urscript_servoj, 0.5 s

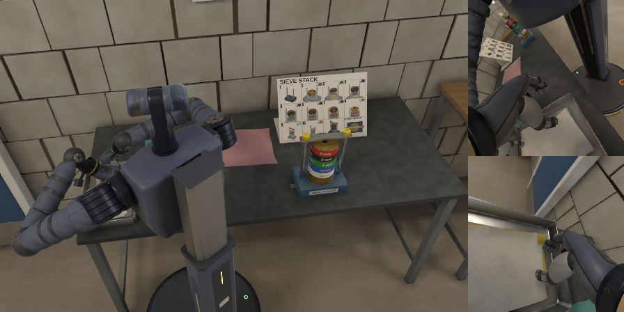R joints 69 23 -93 97 39 -61 61, 532 15 38, -4 -1 -100, 90 43 -4, 48, tips 15 15 124, 23 78 125, 6 78 125, -10 40 67, -21 39 59. L joints 44 43 -49 127 97 -89 -51, 307 97 148, -1 -2 -100, 56 83 -2, 60, tips 15 -9 124, 24 -84 126, 6 -84 125, -10 -40 66, -21 -39 59. Torso joints 662. Base. Camera -784 448 1324, 55 -47 -69, -67 -74 -3
servoj([1.2061, 0.3942, -1.6264, 1.6913, 0.6819, -1.0701, 1.0633]) # right
rq_move(128) # right
set_thumb([0.015, 0.015, 0.124]) # right
set_index([0.023, 0.078, 0.125]) # right
set_middle([0.006, 0.078, 0.125]) # right
set_ring([-0.010, 0.040, 0.067]) # right
set_little([-0.021, 0.039, 0.059]) # right
servoj([0.7633, 0.7512, -0.8610, 2.2220, 1.6992, -1.5539, -0.8848]) # left
rq_move(94) # left
set_thumb([0.015, -0.009, 0.124]) # left
set_index([0.024, -0.084, 0.126]) # left
set_middle([0.006, -0.084, 0.125]) # left
set_ring([-0.010, -0.040, 0.066]) # left
set_little([-0.021, -0.039, 0.059]) # left
set_torso([0.662])
set_base([0.000, 0.000, 0.0000])

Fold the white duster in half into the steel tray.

servoj([1.1848, 0.3811, -1.6318, 1.6636, 0.6613, -1.0525, 1.0639]) # right
rq_move(127) # right
set_index([0.024, -0.085, 0.126]) # left
set_middle([0.006, -0.085, 0.125]) # left
set_little([-0.022, -0.039, 0.059]) # left
set_base([0.000, 0.000, 0.0005])
